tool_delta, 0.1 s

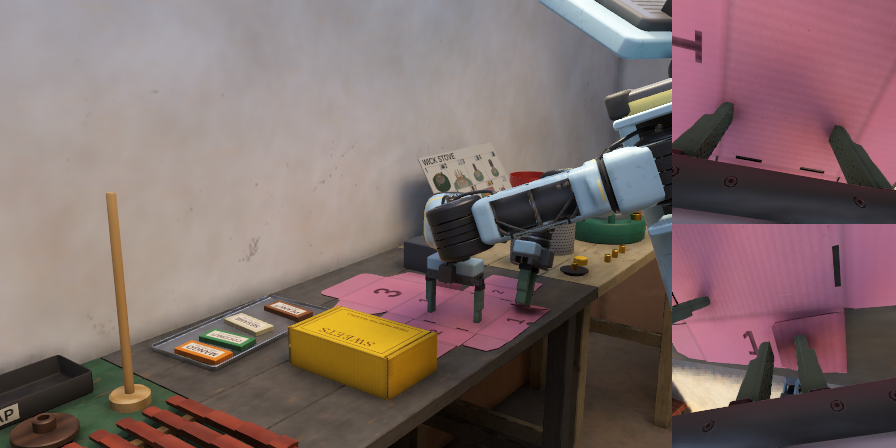R 399 539 1483, -23 92 -31, 55 38 75, 23. L 245 557 1462, 0 100 0, 80 0 -60, 100. Base. Camera 572, 0 24 97, 100 2 0

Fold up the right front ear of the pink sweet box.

R502504505499499500501 L500500514499500500501 B500500500
